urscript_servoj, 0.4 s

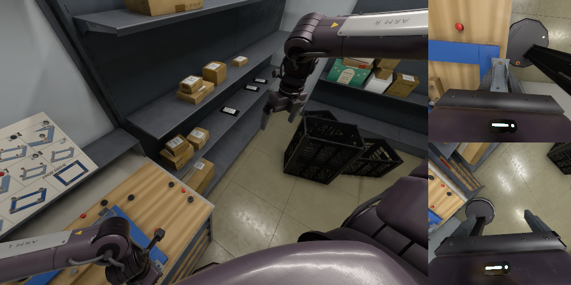R joints -28 130 23 99 -73 32 121, 469 -397 415, 0 0 -100, 0 -100 0, 110. L joints 71 44 -117 128 -65 -35 -67, 240 151 117, 0 0 -100, -83 -56 0, 31. Torso joints 922. Base. Camera 131 -28 792, 63 -23 -74, -34 -94 0
servoj([-0.4831, 2.2663, 0.3962, 1.7240, -1.2673, 0.5655, 2.1194]) # right
rq_move(0) # right
servoj([1.2409, 0.7753, -2.0414, 2.2361, -1.1258, -0.6121, -1.1674]) # left
rq_move(183) # left
set_torso([0.922])
set_base([0.000, 0.000, 0.0000])

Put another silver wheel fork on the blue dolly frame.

servoj([-0.4826, 2.2661, 0.3962, 1.7249, -1.2674, 0.5650, 2.1200]) # right
servoj([1.2481, 0.7976, -2.0391, 2.2181, -1.1101, -0.5939, -1.2081]) # left
rq_move(255) # left
set_base([0.000, 0.000, -0.0002])
